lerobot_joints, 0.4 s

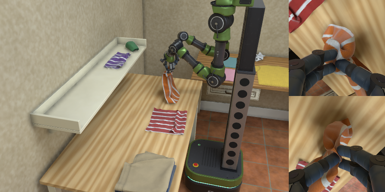R joints -12 -11 131 20 -80 157, 421 -105 264, 3 7 -100, -78 -62 -7, 0, tips 0 -5 142, 12 8 145, -12 7 145. L joints -20 -8 131 14 -81 165, 420 58 281, 3 -7 -100, 78 -63 7, 0, tips 0 6 141, 12 -7 145, -12 -8 144. Torso joints 778. Base. Camera 60 1904 1182, 25 -82 -51, -96 -27 -2
{"right_j1.pos": -11.5, "right_j2.pos": -10.8, "right_j3.pos": 130.7, "right_j4.pos": 20.2, "right_j5.pos": -80.3, "right_j6.pos": 157.2, "right_grip.pos": 0, "right_thumb_x.pos": 0.0, "right_thumb_y.pos": -4.6, "right_thumb_z.pos": 141.8, "right_index_x.pos": 11.5, "right_index_y.pos": 8.3, "right_index_z.pos": 144.5, "right_middle_x.pos": -11.5, "right_middle_y.pos": 7.3, "right_middle_z.pos": 144.7, "left_j1.pos": -20.3, "left_j2.pos": -7.7, "left_j3.pos": 130.9, "left_j4.pos": 14.4, "left_j5.pos": -81.2, "left_j6.pos": 165.3, "left_grip.pos": 0, "left_thumb_x.pos": 0.0, "left_thumb_y.pos": 5.6, "left_thumb_z.pos": 141.3, "left_index_x.pos": 11.5, "left_index_y.pos": -7.4, "left_index_z.pos": 144.5, "left_middle_x.pos": -11.5, "left_middle_y.pos": -7.7, "left_middle_z.pos": 143.9, "t1.pos": 777.6, "forward.pos": 0.0, "left.pos": 0.0, "turn_left.pos": 0.0}

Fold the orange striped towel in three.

{"right_j1.pos": -12.8, "right_j2.pos": -10.2, "right_j3.pos": 133.3, "right_j4.pos": 15.5, "right_j5.pos": -83.5, "right_j6.pos": 162.6, "right_grip.pos": 0, "right_thumb_x.pos": 0.0, "right_thumb_y.pos": 10.4, "right_thumb_z.pos": 133.3, "right_index_x.pos": 11.5, "right_index_y.pos": -5.6, "right_index_z.pos": 138.1, "right_middle_x.pos": -11.5, "right_middle_y.pos": -7.6, "right_middle_z.pos": 137.7, "left_j1.pos": -20.8, "left_j2.pos": -6.4, "left_j3.pos": 133.6, "left_j4.pos": 15.7, "left_j5.pos": -85.3, "left_j6.pos": 166.4, "left_grip.pos": 0, "left_thumb_x.pos": 0.0, "left_thumb_y.pos": -8.8, "left_thumb_z.pos": 133.3, "left_index_x.pos": 11.5, "left_index_y.pos": 6.2, "left_index_z.pos": 138.3, "left_middle_x.pos": -11.5, "left_middle_y.pos": 4.9, "left_middle_z.pos": 138.2, "t1.pos": 777.6, "forward.pos": 0.0, "left.pos": 0.0, "turn_left.pos": 0.0}
